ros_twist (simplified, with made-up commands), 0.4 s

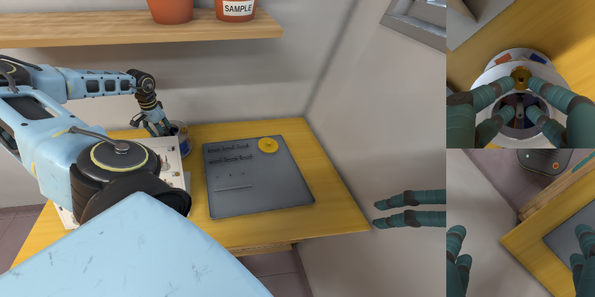R 401 -98 1161, 0 0 -100, -29 96 0, 112, tips 19 -66 131, 19 66 131, -19 66 131, -19 -66 131. L 237 612 960, 0 0 -100, -35 94 0, 13, tips 18 15 131, 19 -14 131, -19 -14 131, -19 14 131. Base. Head 49 50. Camera 102 61 1465, 42 49 -77, 76 -65 0

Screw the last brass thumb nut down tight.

right_twist: {linear: {x: 0.000, y: 0.000, z: 0.000}, angular: {x: 0.00, y: 0.00, z: 0.00}}
right_gripper: {position: 0.112}
right_thumb: {thumb_x: 0.000, thumb_y: 0.000, thumb_z: 0.000}
right_index: {index_x: 0.000, index_y: 0.000, index_z: 0.000}
right_middle: {middle_x: 0.000, middle_y: 0.000, middle_z: 0.000}
right_ring: {ring_x: 0.000, ring_y: 0.000, ring_z: 0.000}
left_twist: {linear: {x: 0.002, y: -0.002, z: -0.020}, angular: {x: 0.00, y: 0.00, z: -0.17}}
left_gripper: {position: 0.013}
left_thumb: {thumb_x: 0.000, thumb_y: 0.000, thumb_z: 0.000}
left_index: {index_x: 0.000, index_y: 0.000, index_z: 0.000}
left_middle: {middle_x: 0.000, middle_y: 0.000, middle_z: 0.000}
left_ring: {ring_x: 0.000, ring_y: 0.000, ring_z: 0.000}
cmd_vel: {linear: {x: 0.000, y: 0.000}, angular: {z: 0.000}}
head: {pan: 0.00, tilt: 0.00}
